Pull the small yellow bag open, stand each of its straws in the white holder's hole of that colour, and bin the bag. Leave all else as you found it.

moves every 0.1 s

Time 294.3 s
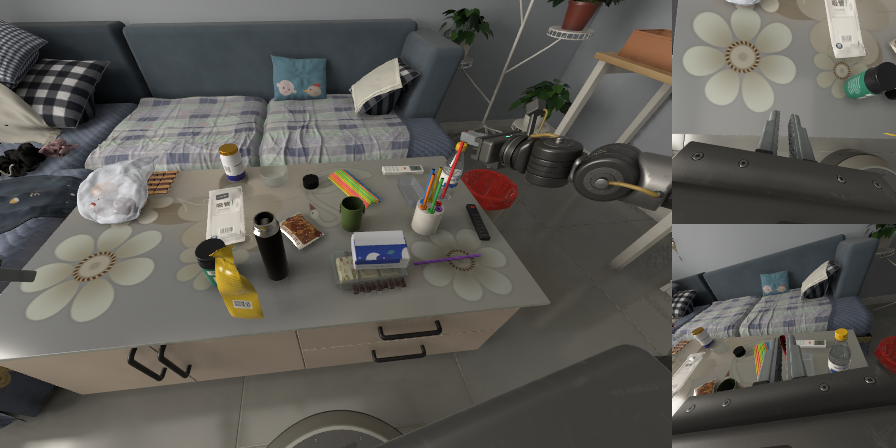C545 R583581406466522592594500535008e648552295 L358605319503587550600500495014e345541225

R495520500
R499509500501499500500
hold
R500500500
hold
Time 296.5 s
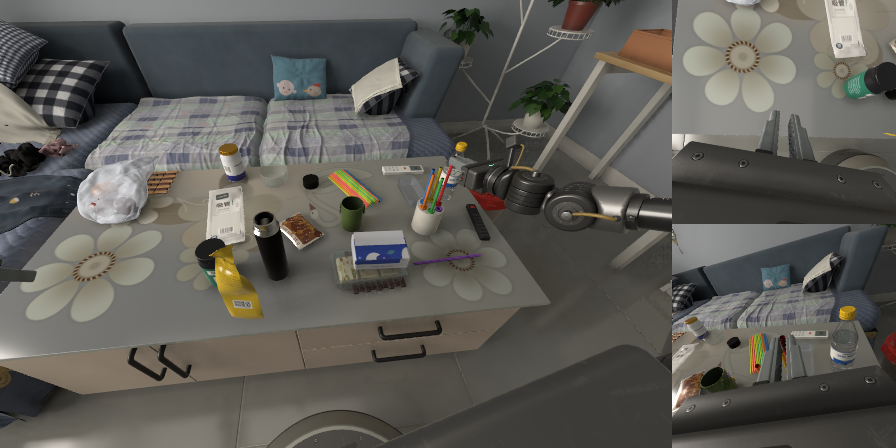C545 R583598408465521591593500536008e644556303 L358605319503587550600500495014e345541225

R500528499
hold
hold
hold
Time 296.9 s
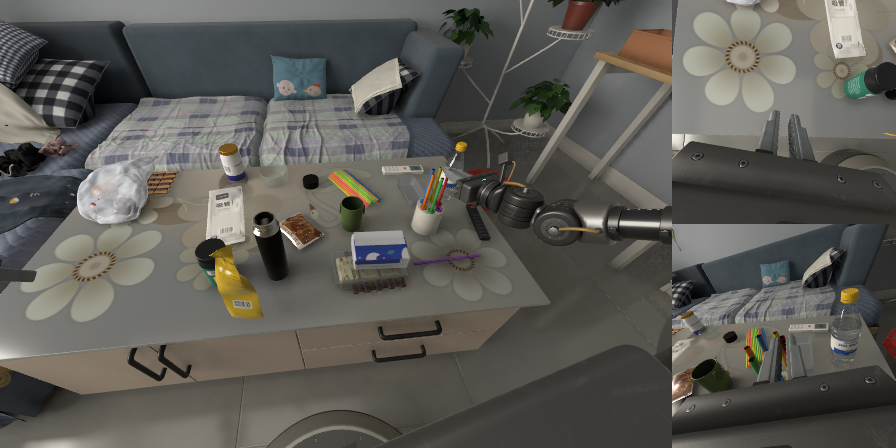C545 R583608408464521591593500536008e643558305 L358605319503587550600500495014e345541225

R500500500
hold
R500500500500500500505
hold
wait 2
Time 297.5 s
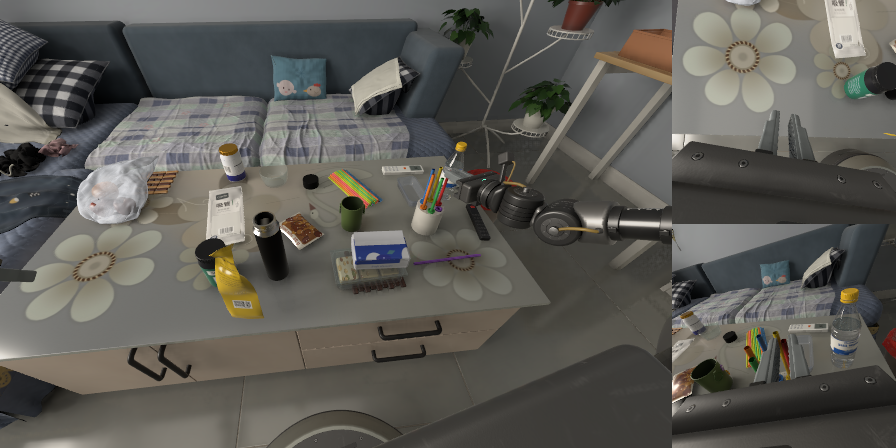C545 R583608408465521591593500536013e643558305 L358605319503587550600500495014e345541225

hold
hold
R503496492
R510491478498501501500
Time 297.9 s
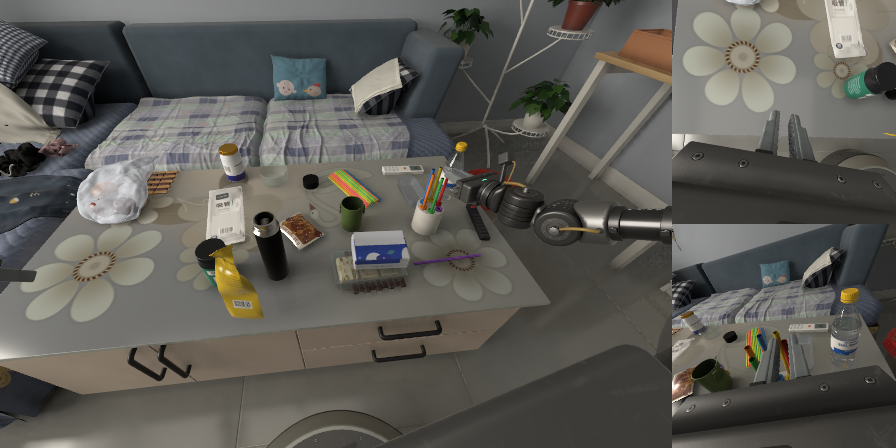C545 R583607407464521591593500536013e643558304 L358606319503587550600500495014e345541224

R517493472493506504500
R518504478485514509500
R516516487479519512500
R516523491477520513500
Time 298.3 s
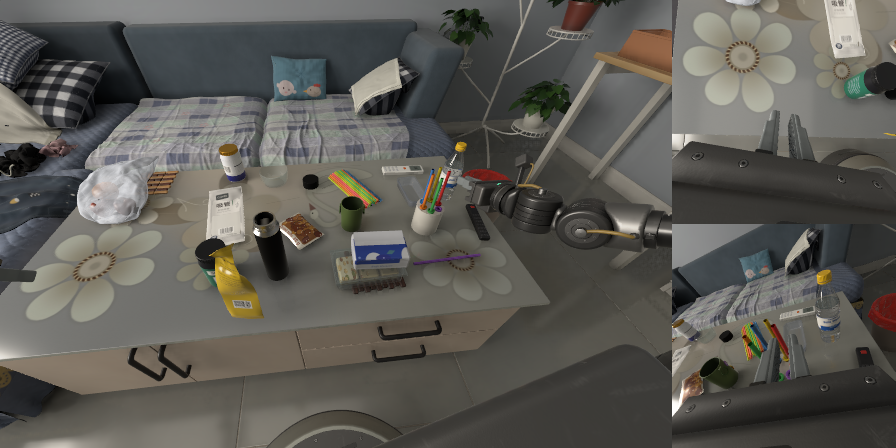C545 R589609398476535591597515519013e648556295 L358605319503587550600500495014e345541225

R518525490476521513500
R518526489476521513500
R518528488476521513500
R520530486476522513500
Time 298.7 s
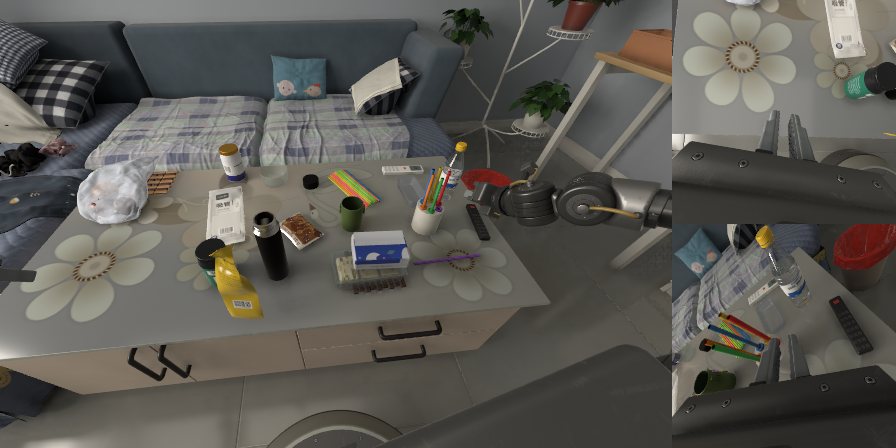C545 R597619394493560579592534483013e647554298 L358605319503587550600500495014e345541225

R521532484476522513500
R521534483475522513500
R520533484475521513500
R520533483475521513500
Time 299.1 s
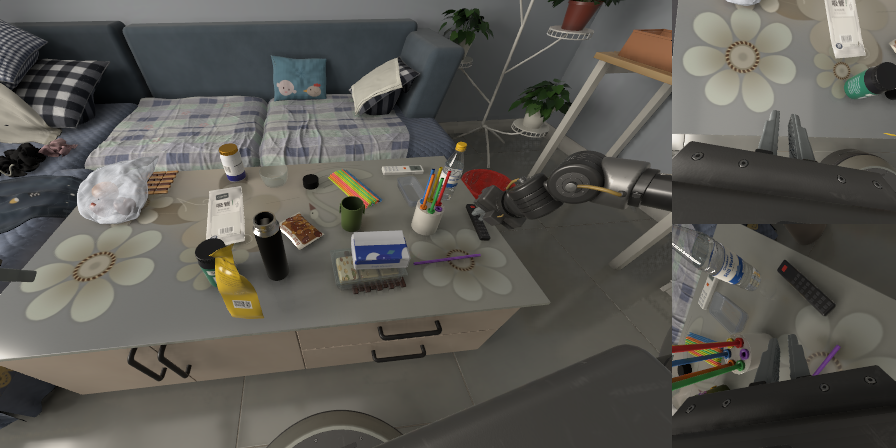C545 R605632387500583556574538445013e644553304 L358605319503587550600500495014e345541225

R520532482476521513500
R519531482476521513500e489500518
R516527484476521513500e485499519
R512521487476521513500
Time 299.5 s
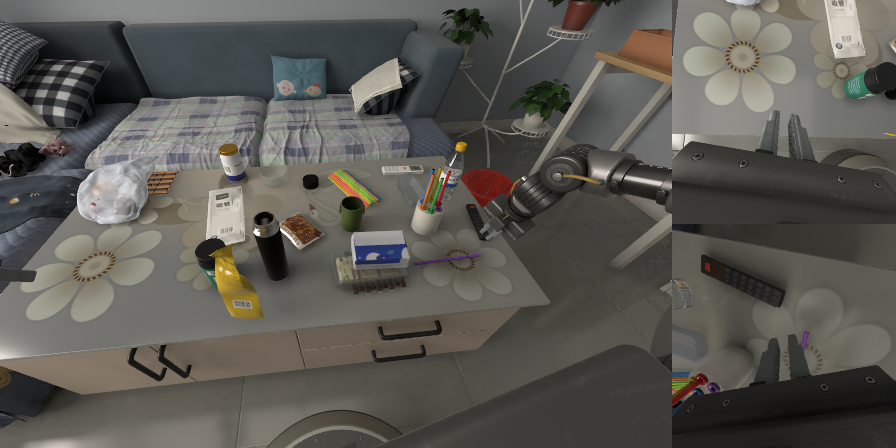C545 R613645380495596526547525415013e639553311 L358605319503587550600500495014e345541225

R508516489476521513500
R505513489476521513500
R503509492481517511500
R501504496
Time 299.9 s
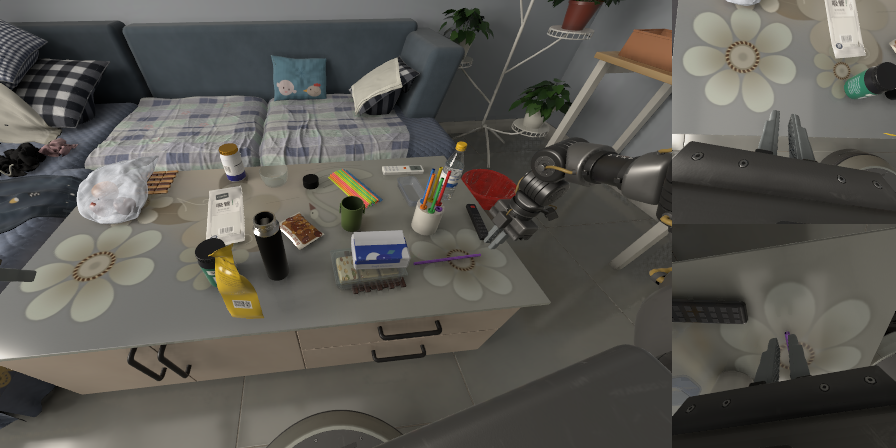C545 R615650376481598498518502402013e630556321 L358605319503587550600500495014e345541224

hold
R500499499500500500500
hold
hold
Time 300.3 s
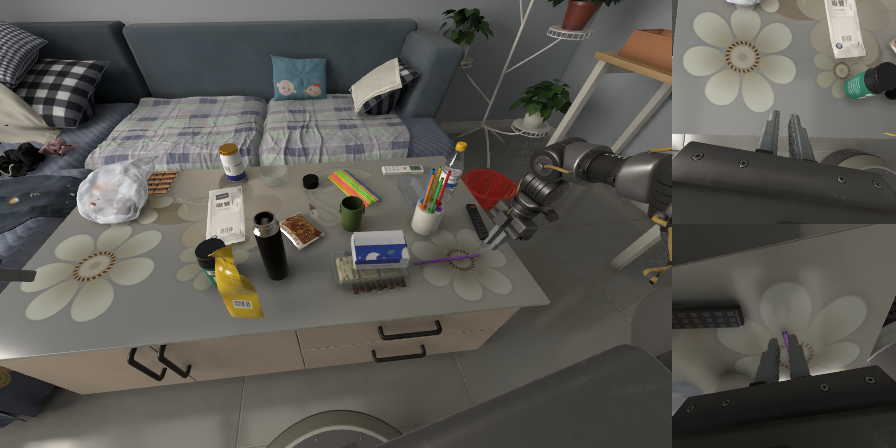C545 R615650376479598496516500401013e629556322 L358605319503587550600500495014e345541225

R500513500
R500524500
R500527500
R499520500
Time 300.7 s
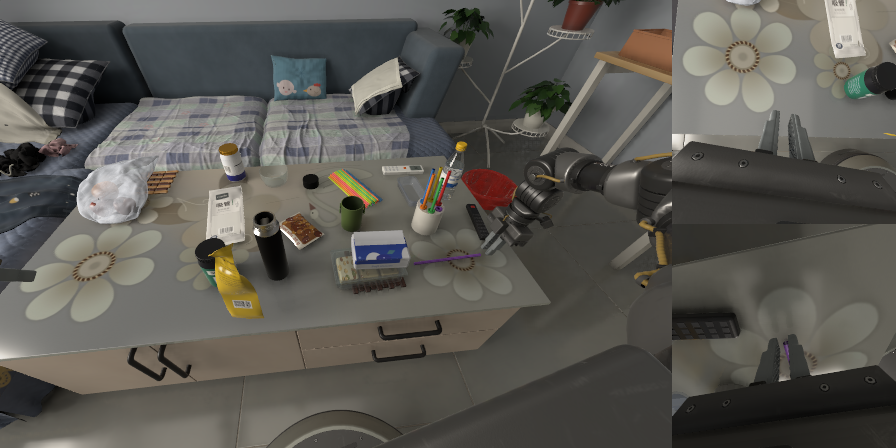C545 R615658375479598496516500401013e627560323 L358605319503587550600500495014e345541224

R493510499
R488504498
R485500497
R487500497
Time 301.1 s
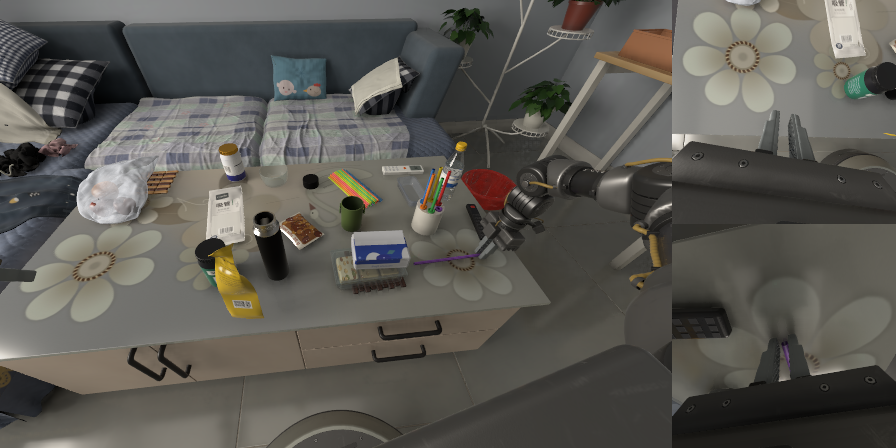C545 R612661375479598496516500401013e627561323 L358605319503587550600500495014e345541225

R492499498
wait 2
R500500500
hold
R500500500500500500496
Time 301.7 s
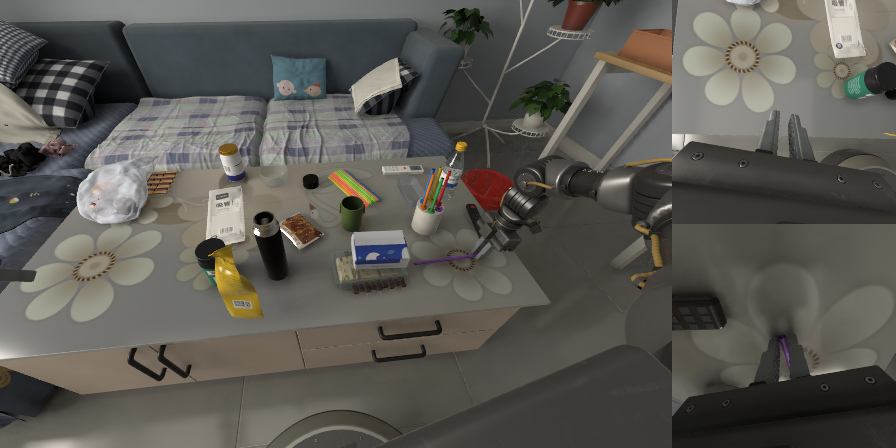C545 R609661374479598497516500401013e627561323 L358605319503587550600500495014e345541225

hold
hold
hold
hold
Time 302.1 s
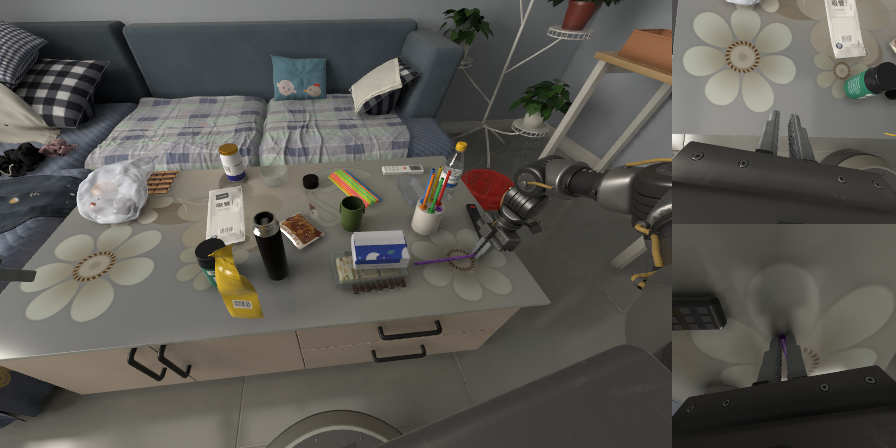C545 R609661374479598497516500401008e627561323 L358605319503587550600500495014e345541225

hold
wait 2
R501486501
R502470505502498498500
R502455519510491494500
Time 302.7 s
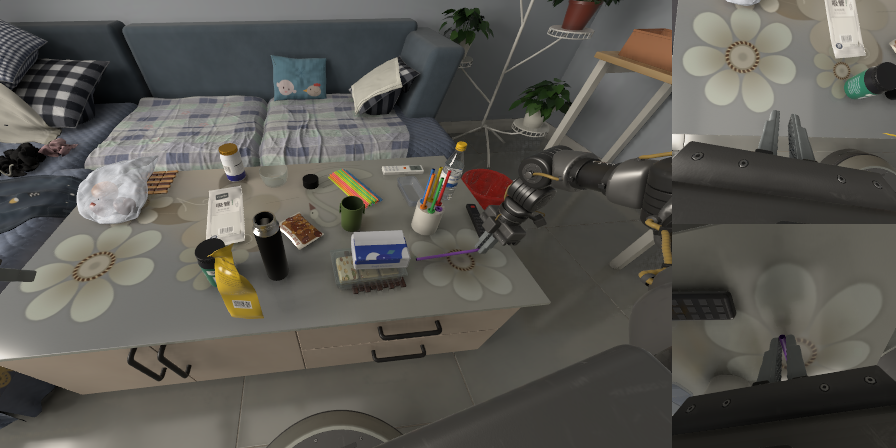C545 R610653376481598499518502402008e629559322 L358605319503587550600500495014e345541225

R501449533518484490500e508472493
R499445540523480487500
R497444539523479487500
R494443535523479487500
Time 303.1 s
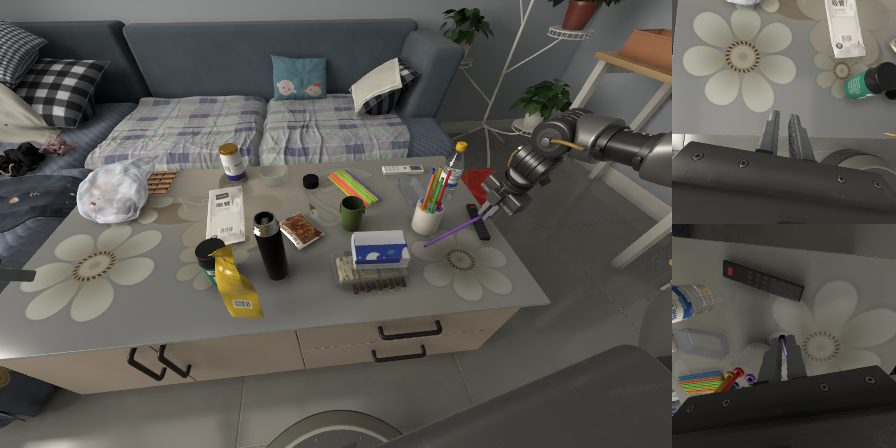C545 R609630391495596526547525415008e632548319 L358605319503587550600500495014e345541225

R491443530524479486500
R488443524524479486500
R485443520524479487500
R483445516523480487500e513493482
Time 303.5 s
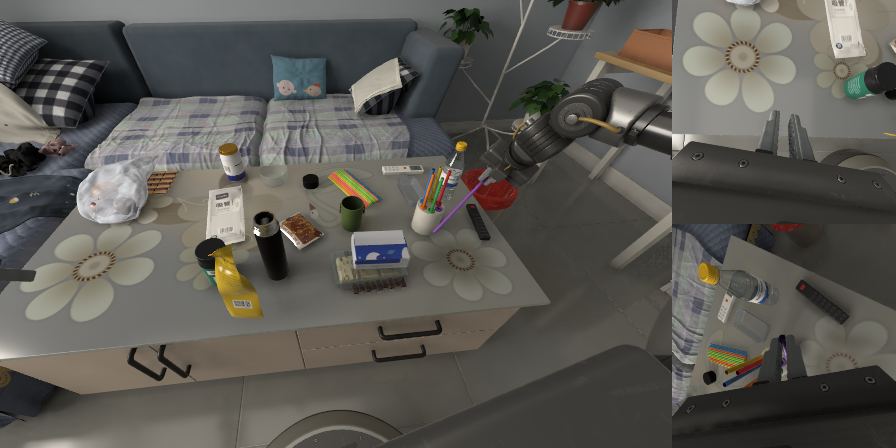C545 R604607401500583556575537445008e637544313 L358605319503587550600500495014e345541225

R481450512523480487500e513497482
R479455508523479487500e514501480
R478459504524479487500
R478464500524479487500
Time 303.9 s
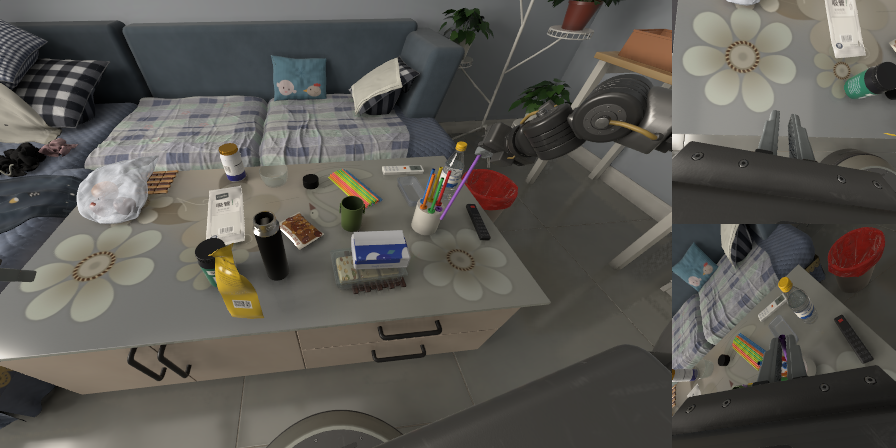C545 R595588404494560579593533482008e642543305 L358605319503587550600500495014e345541225

R478468496523479487500
R478474492523479487500
R478479490524479487500
R477488491524478487500
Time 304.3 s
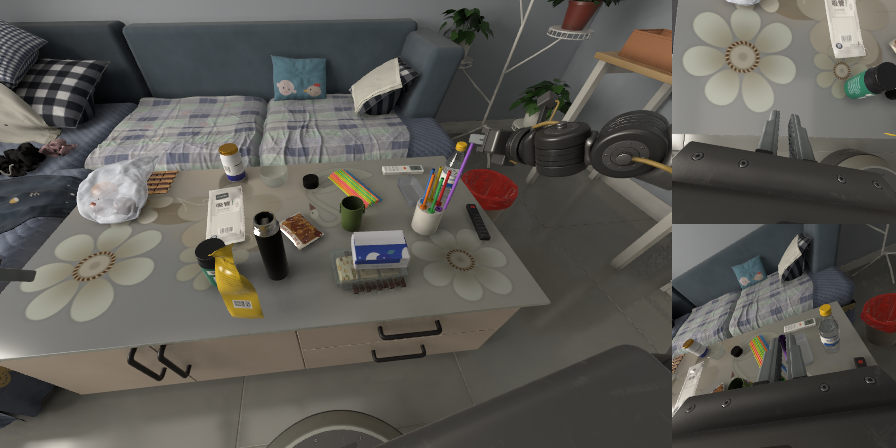C545 R586578401478535591597515518008e648550295 L358605319503587550600500495014e345541225

R478497494522479488500
R485512498516486492500
R493523501508493496500
R498520501
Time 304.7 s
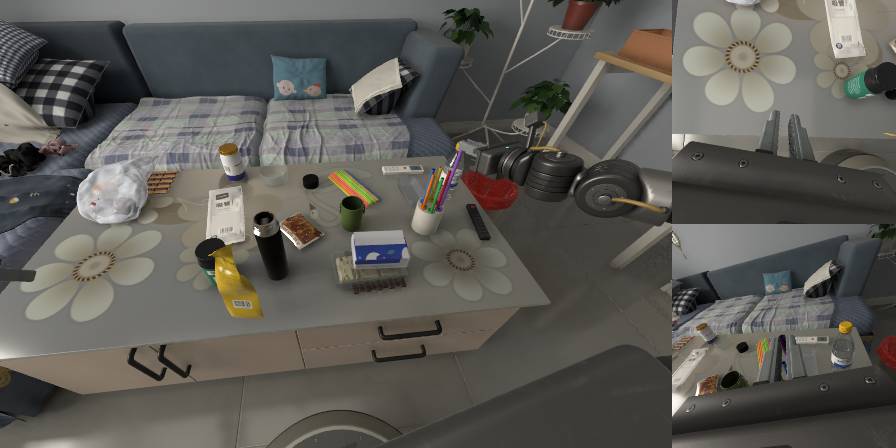C545 R581583400465521591593500536008e650554292 L358605319503587550600500495014e345541224

R499509501501499500500
hold
hold
R500500500
R500501501
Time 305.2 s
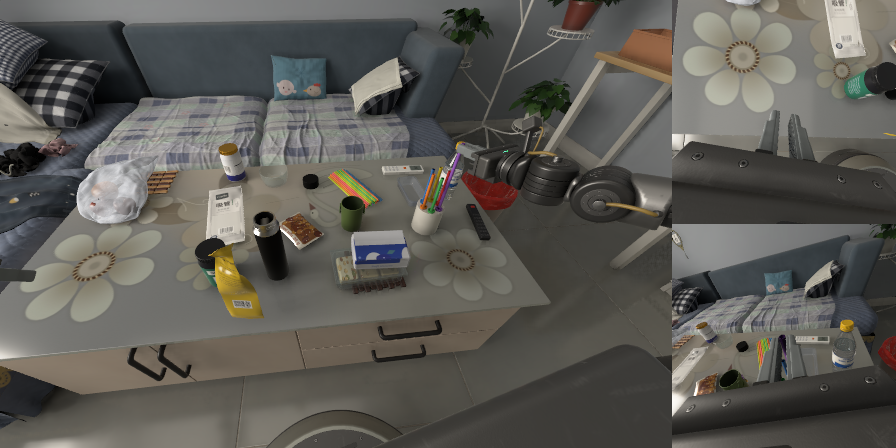C545 R581584400465520591593500536008e649554293 L358605319503587550600500495014e345541225

R500502503499500500500
R500503504
R500503503
R500504500
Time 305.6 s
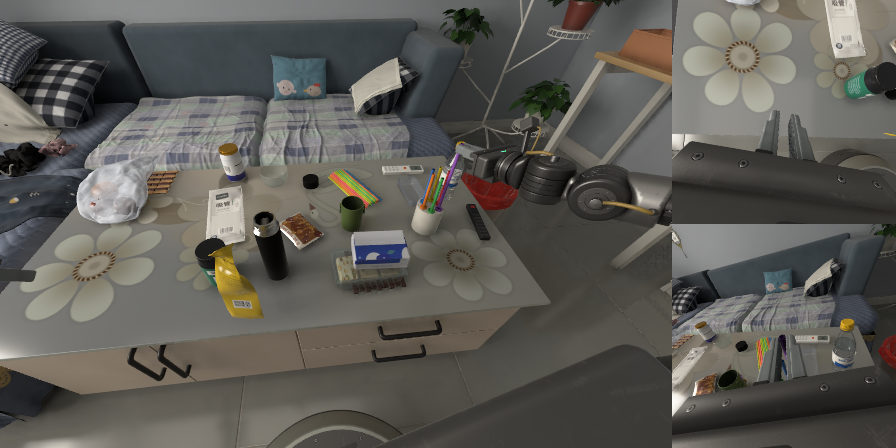C545 R581586402465521591593500536008e649554294 L358605319503587550600500495014e345541225

R500505500
R500506500
R500507500
R500505500
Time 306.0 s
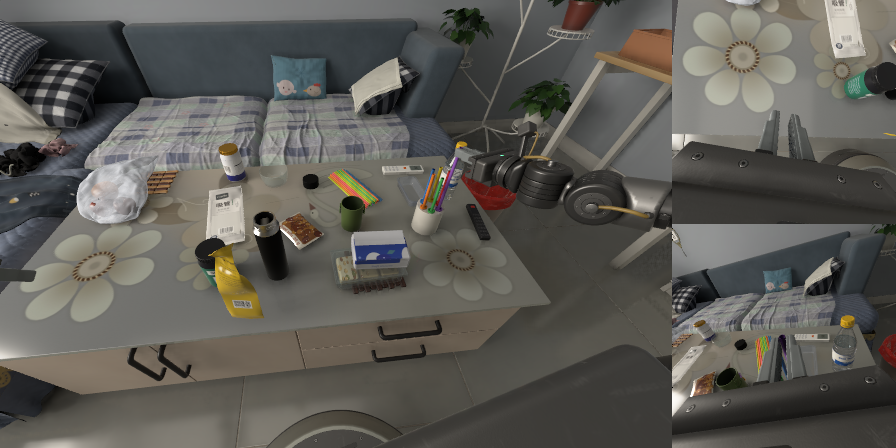C545 R581588401465521591593500536008e649554295 L358605319503587550600500495014e345541225

hold
hold
hold
R500518499
R500537499
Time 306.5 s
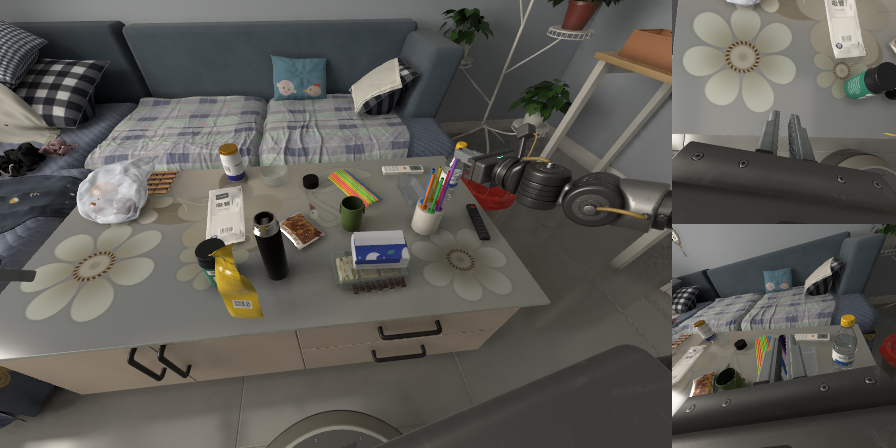C545 R581590402465521591593500536008e648554296 L358605319503587550600500495014e345541225

R501549500
R501545500
R500528499
R500511499
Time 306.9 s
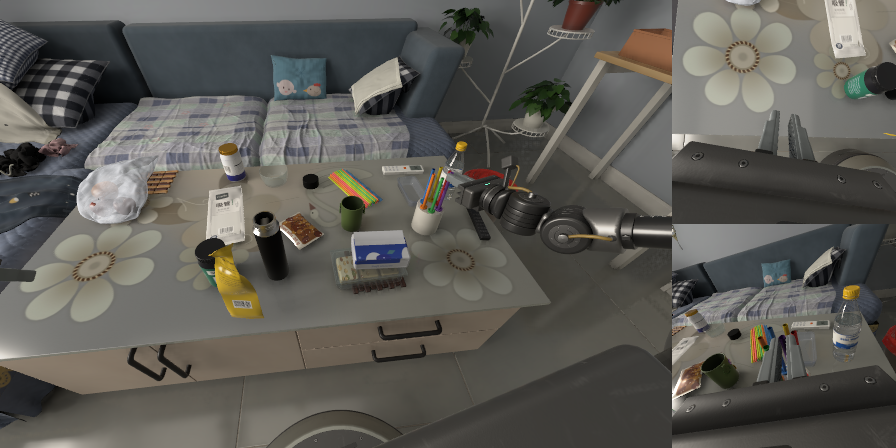C545 R581607401465521591593500536008e645558301 L358605319503587550600500495014e345541224

hold
hold
hold
R500500500500500500506 L517501500503511497531
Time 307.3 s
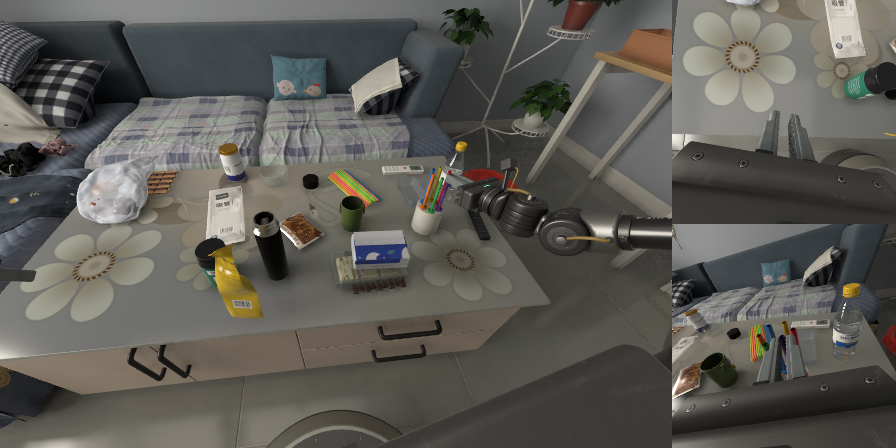C545 R581608401465521591593500536008e645558302 L358605319504586550600499494014e345541225

L535503500507522493500
L543503499509527491500
R500498498 L544503498509528491500
R504492487 L544503497509528492500
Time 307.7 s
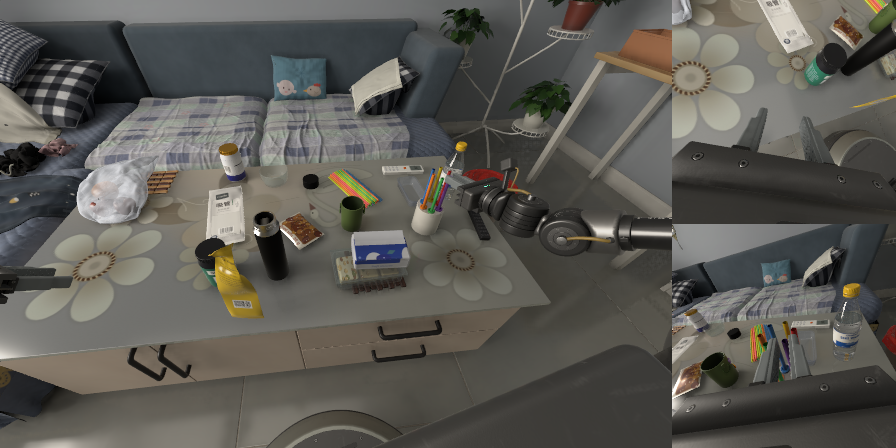C545 R581607401465521591593500536014e645558302 L376607319533578553590491457045e345545221

R509486474 L544502497510528491500
R511486461494500498500 L544501496510528491500e500505506
R510490454487499495500 L544502496509528491500e500503513
R508492449482499493500 L543503496509528491500
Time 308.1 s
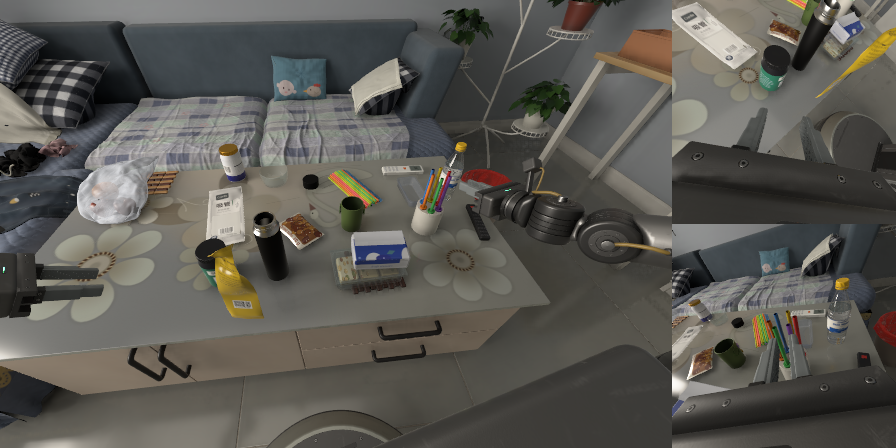C545 R585603385466533588593500537014e652556286 L393608318561566544565490425045e345547224

R507495446480499492500 L542504496509528491500
R507496444479500492500 L541505496508526492500
R508496443479500492500 L542507497507524492500
R509496443480500492500 L543509498507520493500
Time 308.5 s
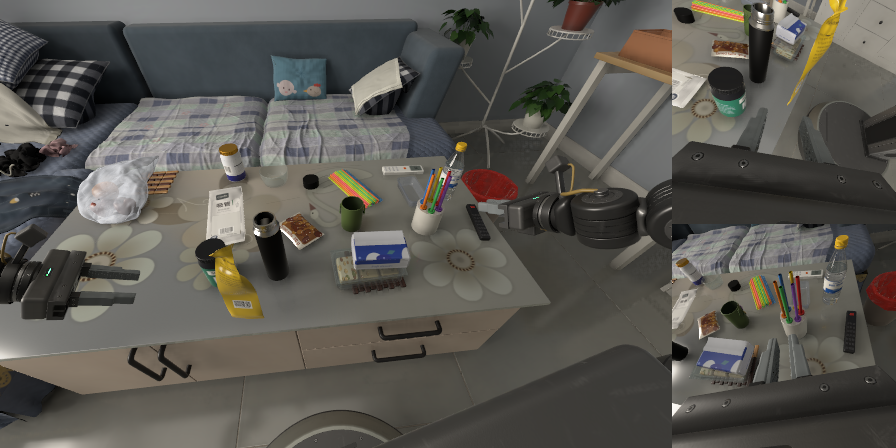C545 R588600362470559575593500537014e657555270 L411610316580554525533494406045e346550234

R509496448482500493500 L542511500506517494500
R507497466488501495500e500499498 L542513500505516495500
R504500486 L538513501505515496500e512507533
L524508501503509497500
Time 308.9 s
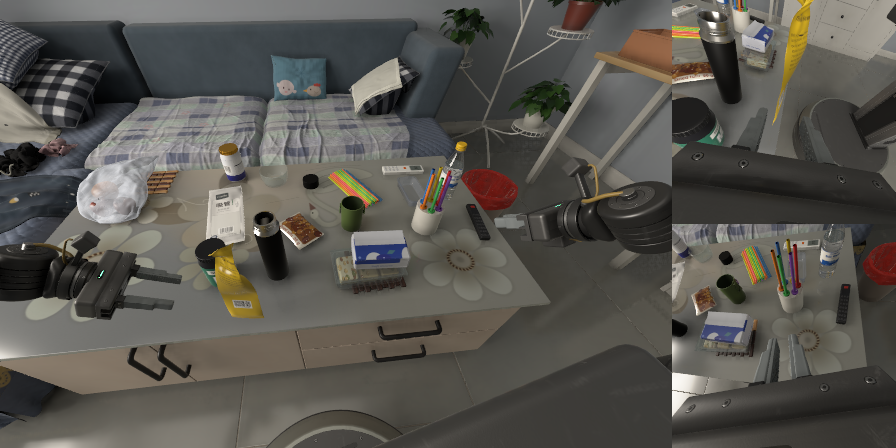C545 R590599350474570567593500536014e657554266 L427615316588547510512500401045e350555247

L509502501501503499500
R499499500
L500500500500500500500
L500500500
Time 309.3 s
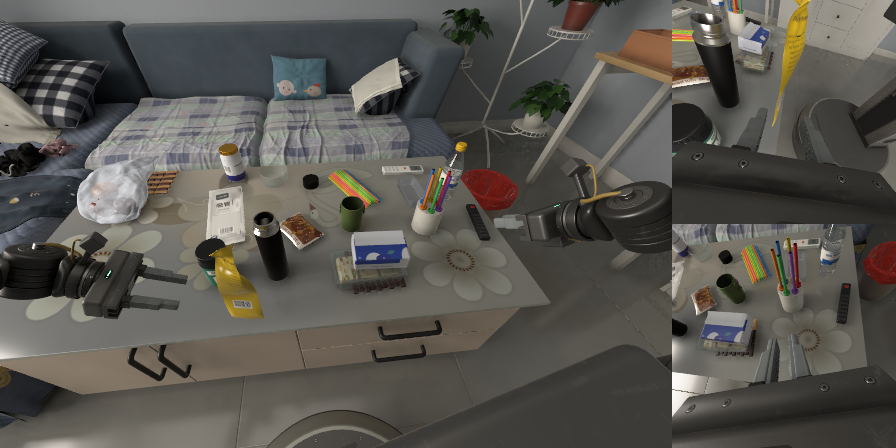C545 R590599350474570567593500536014e657554267 L428615317588547509511500401045e351555250

hold
L501501500
L510506502
L521511504
L527514504
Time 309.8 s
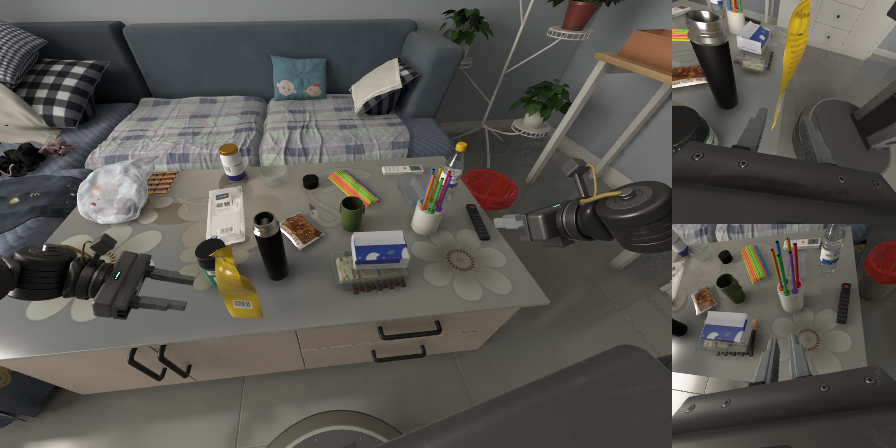C545 R590599350474570567593500536014e657554267 L432618317588547509511500401045e352557252

L528514504
L525513504
L522512503
L518509503
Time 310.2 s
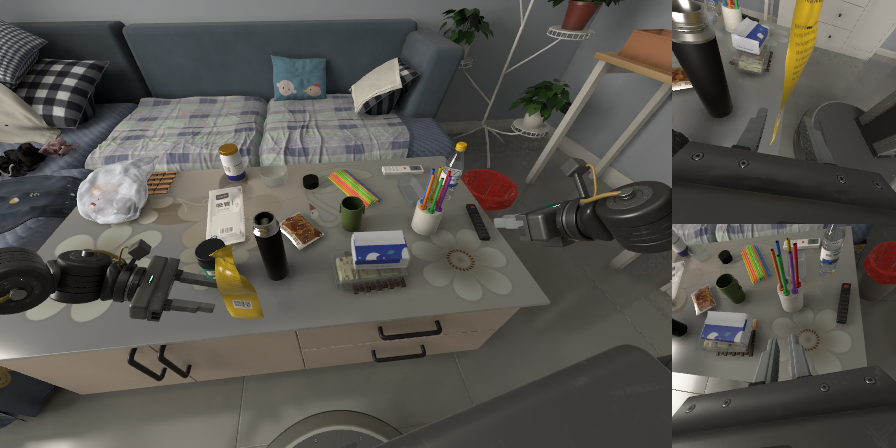C545 R590599350474570566593500536014e657554267 L442623319588547509510500401045e355561258

L515508502
L513507501
L512506501
L507504501
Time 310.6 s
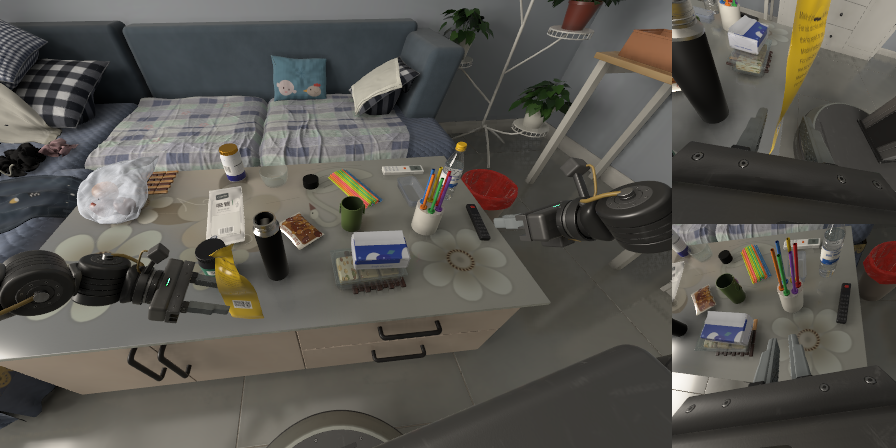C545 R590599350474570566593500536014e657554267 L448626320588547509511500401045e357564262

L503501500
L500500500
hold
hold
L500500500500500500497
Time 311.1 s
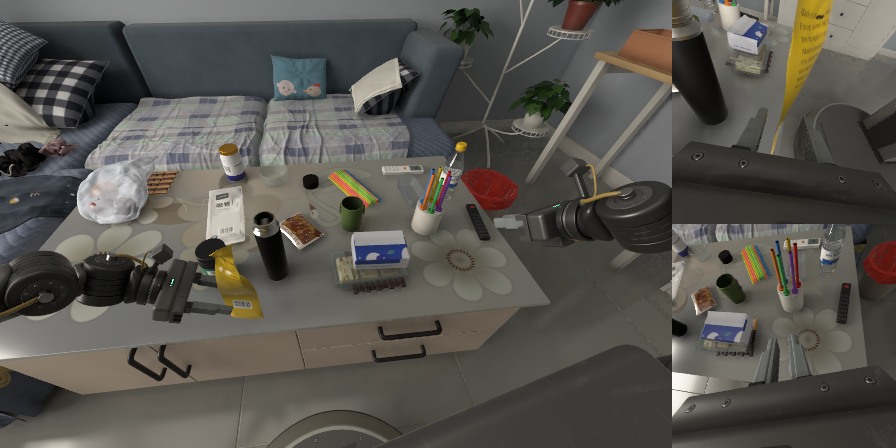C545 R590599350474570566593500536014e657554267 L449627320588547509511500401045e358565262

hold
L500500500500500500497
L500500500500500500497
hold
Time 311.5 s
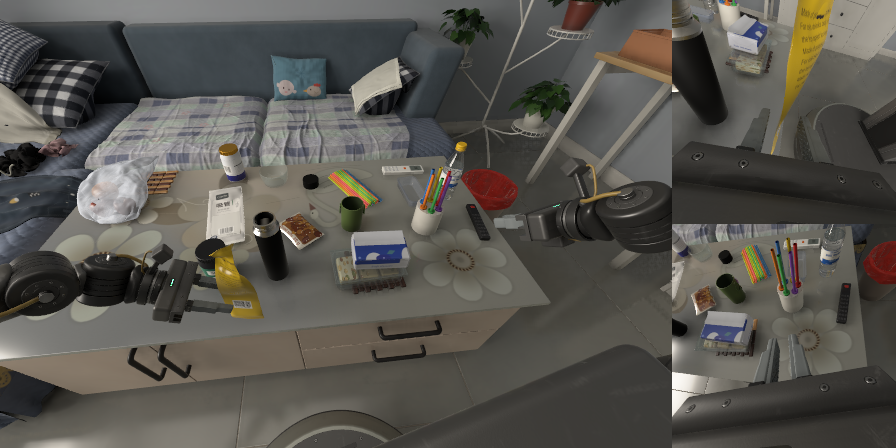C545 R590599350474570567593500536014e657554267 L449627320588547509511500401039e358565262

L500499500500500500497
hold
L500499500500500500497
hold
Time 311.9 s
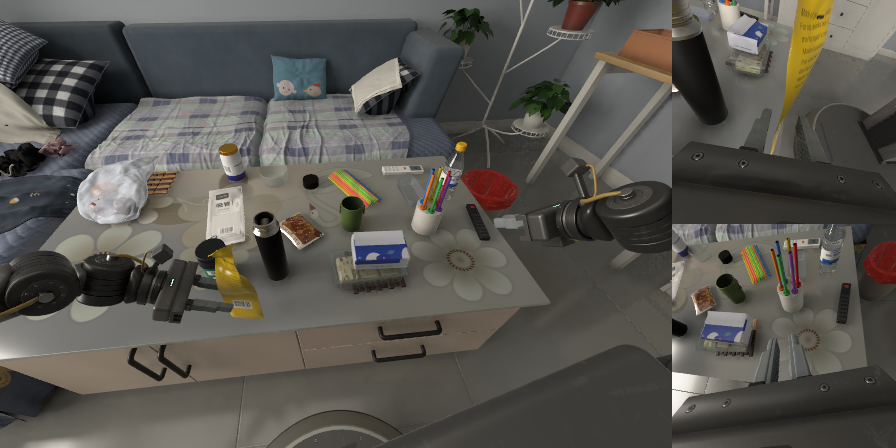C545 R590599350474570567593500536014e657554267 L449627320588547509511500401034e358565262

L500499500501500500497
hold
L500500500500500500497
L500500500500500500500
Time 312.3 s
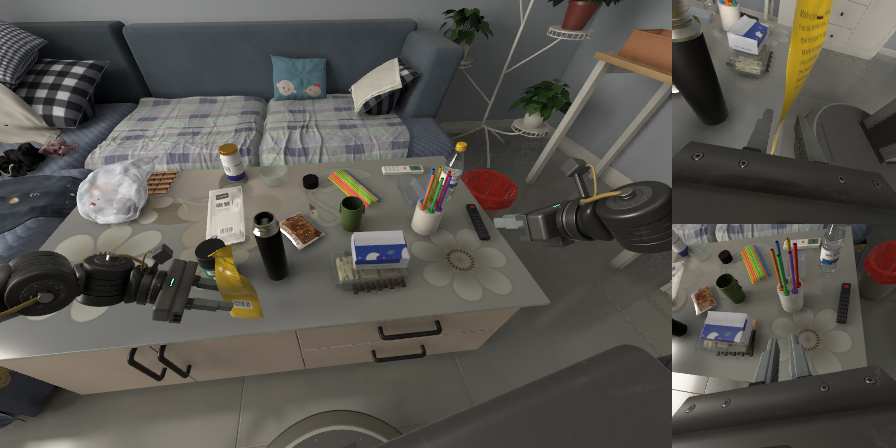C545 R590599350474570566593500536014e657554267 L449627320588547510511500401030e358564262

L500500500500500500497
hold
L500500500500500500497
hold
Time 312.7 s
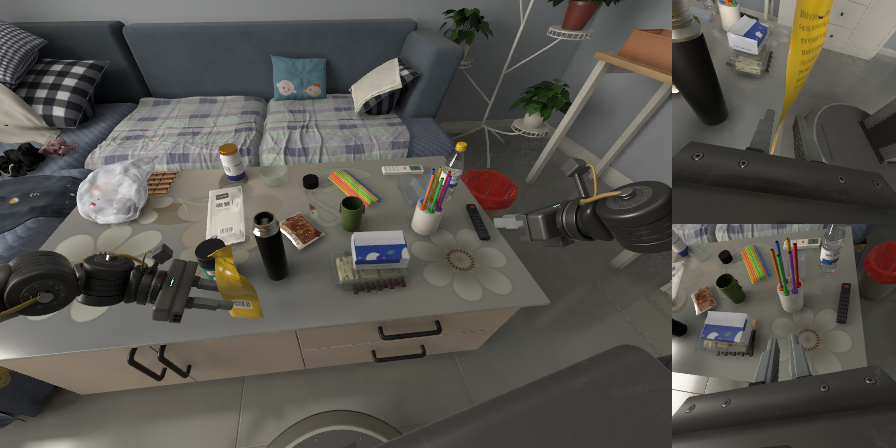C545 R590599350474570566593500536014e657554267 L449626320588547510511500401026e358564262

L500500499500500500497
hold
L500500499500500500497
hold
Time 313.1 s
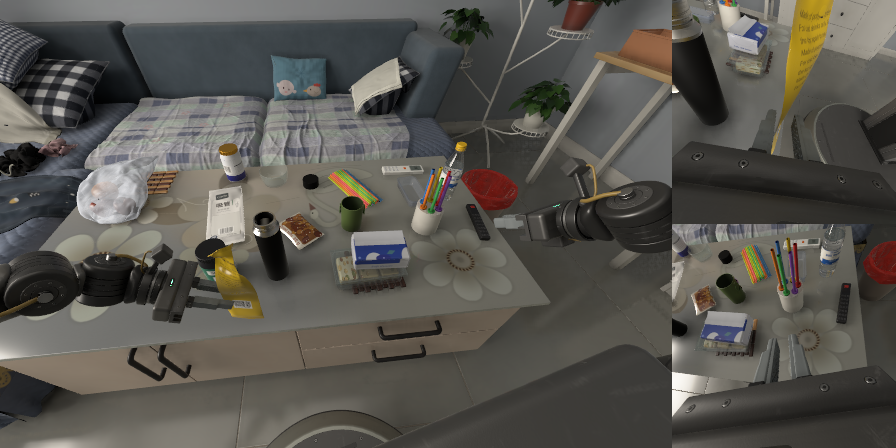C545 R590599350474570566593500536014e657554267 L449626320588547510511500401022e357564262

L500500500500500500497
hold
L500500500500500500497
hold
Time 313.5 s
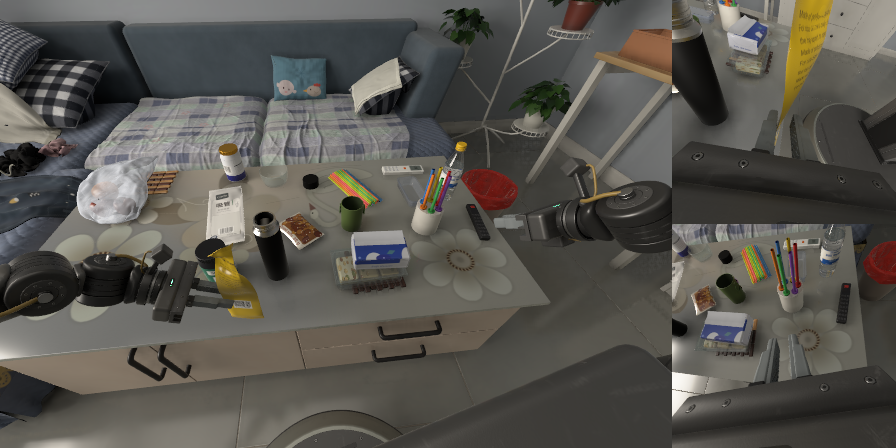C545 R590599350474570566593500536014e657554267 L449626320588547510511500401018e357564262

L500500500500500500497
hold
L500500500500500500497
hold
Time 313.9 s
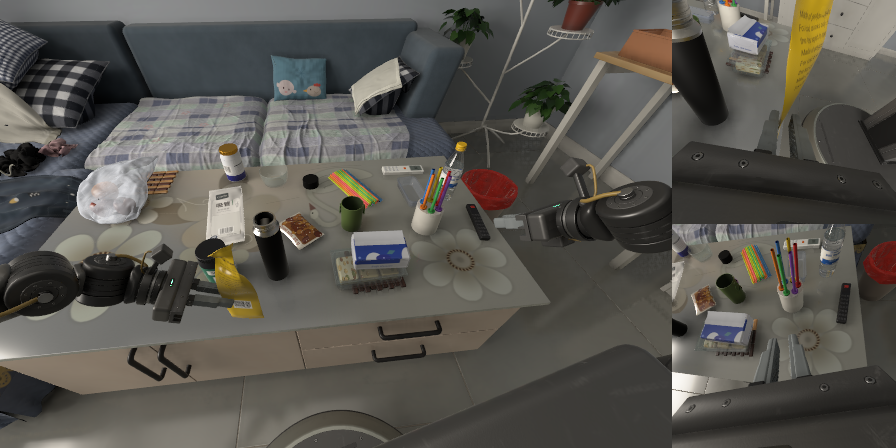C545 R590599350474570567593500536014e657554267 L449626320588547510511500401015e357564262

L500500500500500500497
hold
L500500500500500500497
hold
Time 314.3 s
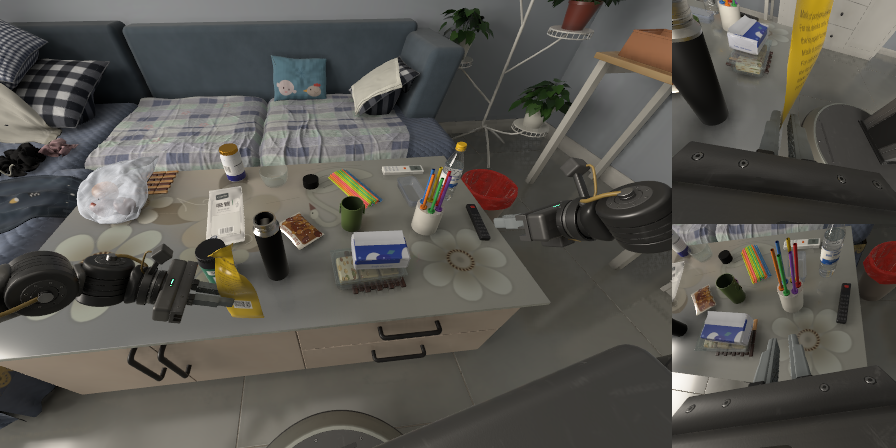C545 R590599350474570567593500536014e657554267 L449627320588547510511500401012e357565262

L500500500500500500497
hold
hold
L500500500500500500497
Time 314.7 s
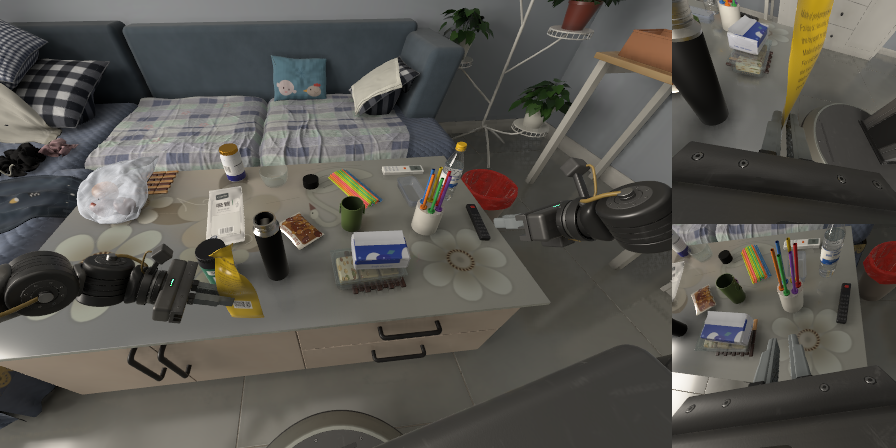C545 R590599350474570567593500536014e657554267 L449627320588547510511500401008e357565262

hold
hold
hold
hold
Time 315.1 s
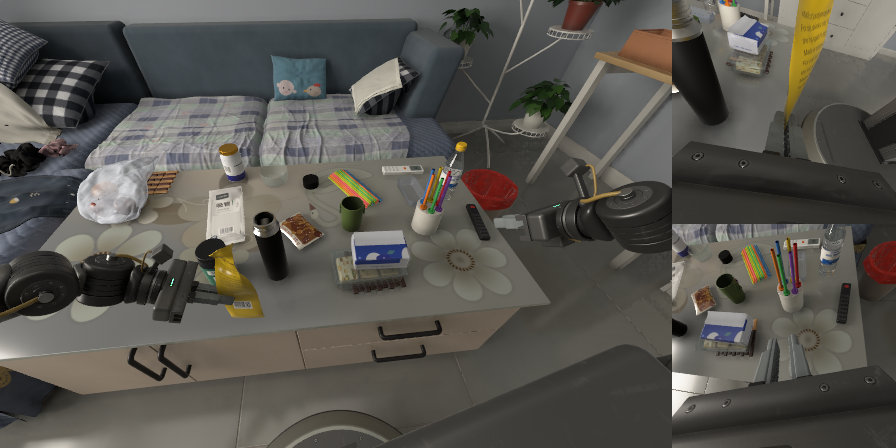C545 R590599350474570567593500536014e657554267 L449627320588547510511500401003e358565262

L500500499500500500497
hold
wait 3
L500500499500500500507
hold
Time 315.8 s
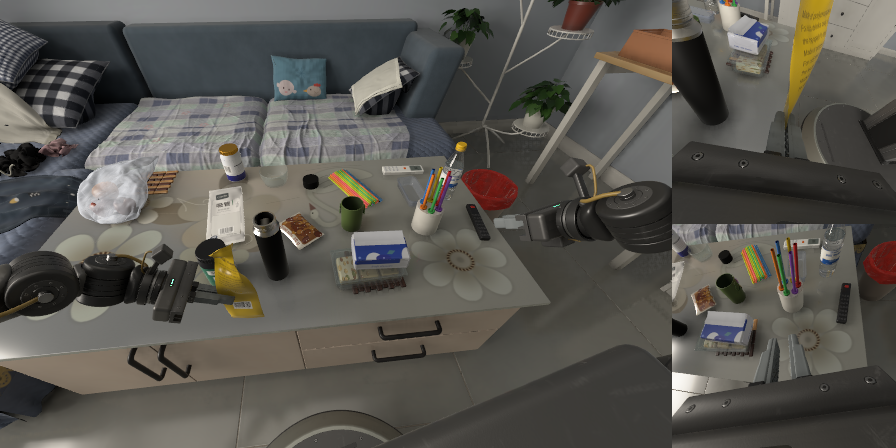C545 R590600350474570566593500536014e657554267 L449627320588547510511500401002e357565262

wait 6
L499499500
L499498501
L499496501
L499494501
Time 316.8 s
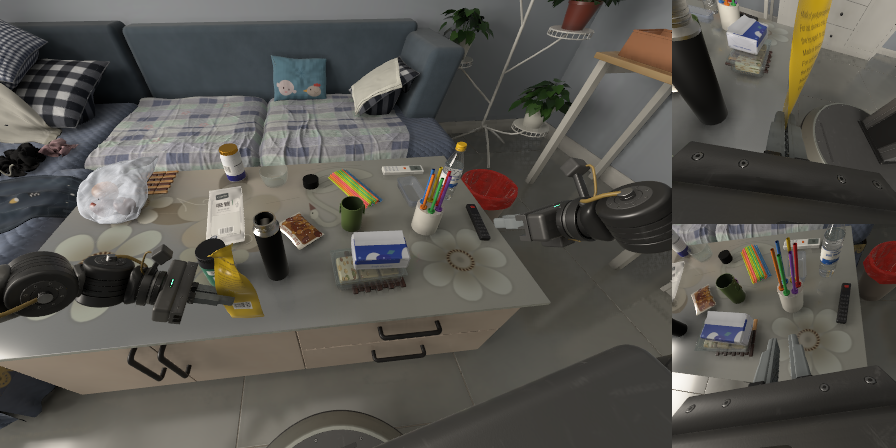C545 R590600350474570566593500536014e657554267 L449627319588547509511500401002e357565262

L500492501
L500490502
L500488502
L500486503
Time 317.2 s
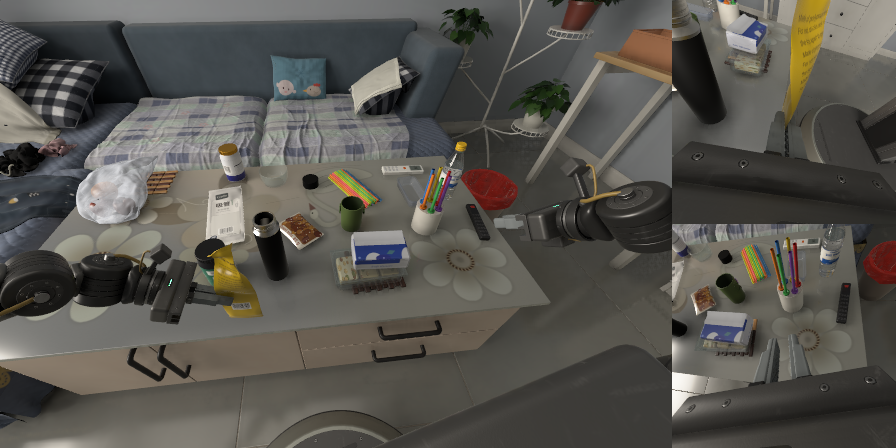C545 R590599350474570566593500536014e657554267 L449626319588547509511499401002e357564261

L500484503
L500483503
L501481504
L501480505
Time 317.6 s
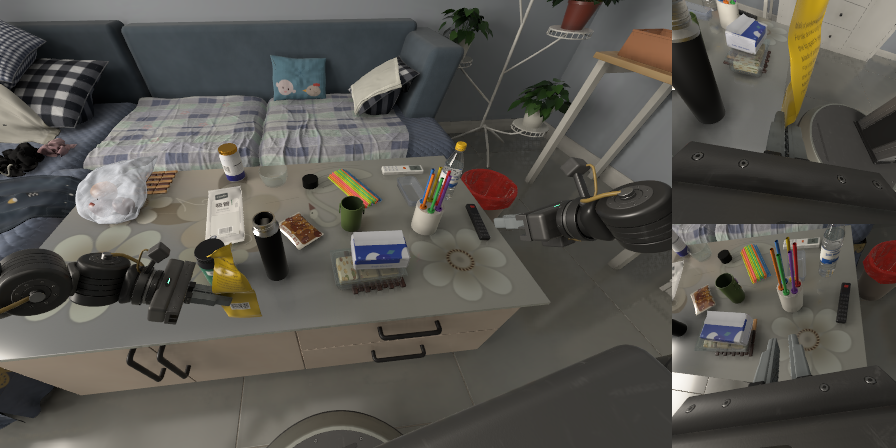C545 R590599350474570566593500536014e657554267 L449624318588548508511497401002e357563261

L501479505
L501479506
L500480506
hold
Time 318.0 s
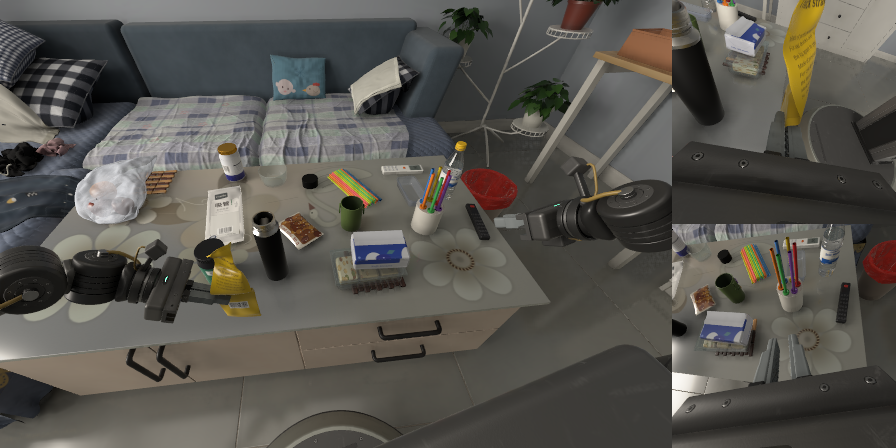C545 R590599350474570566593500536014e657554267 L449622317588547508511497401002e357562260

R500499499500499500500
hold
R500500499
hold
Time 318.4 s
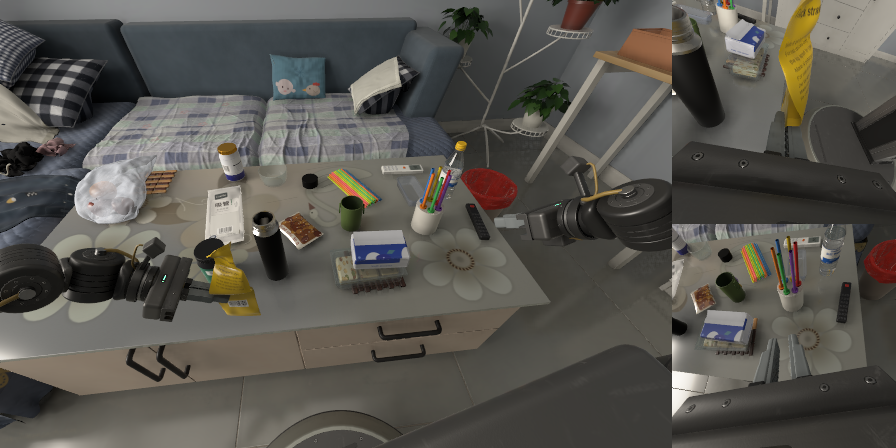C545 R590599350474571566593500537014e657554267 L449621317588547508511497401002e356561260

hold
L500492505
L500493502
L501494500
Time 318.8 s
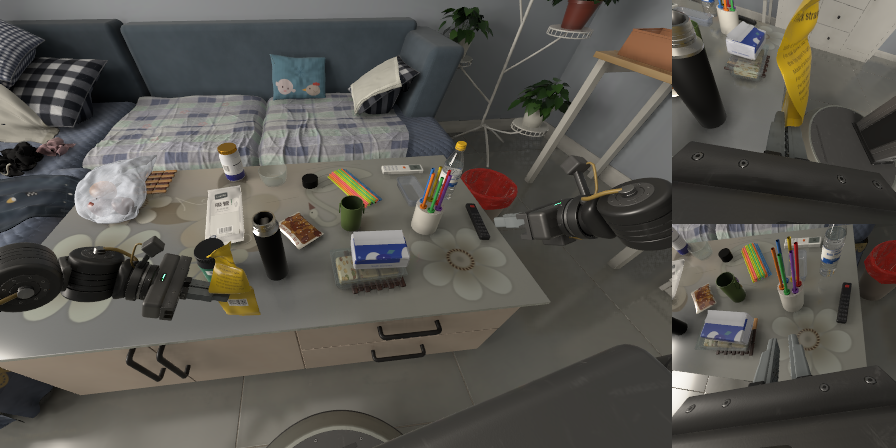C545 R590599350474571566593500537014e657554267 L449620318588547509511498401002e356561259

L501495498
L501496495
L501497493
L501499491e498497497
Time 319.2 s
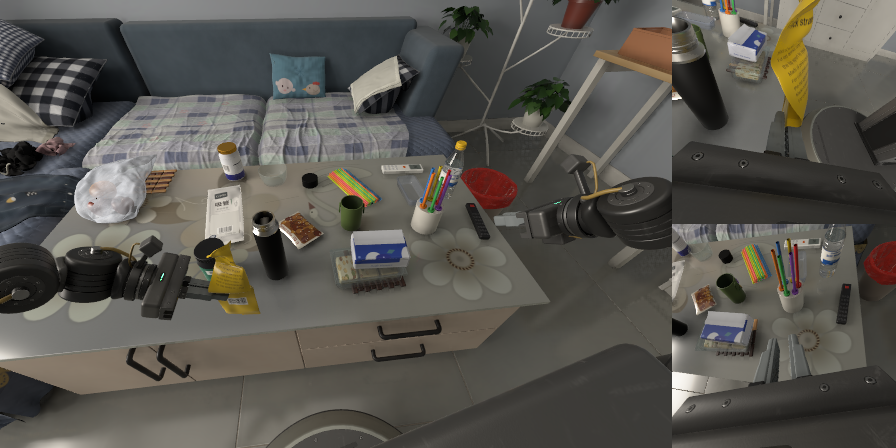C546 R590599350474570566593500537014e657554267 L449619317588547510511501401002e356561258

R501502497 L501501490
L501503489
L501504488
L501505487
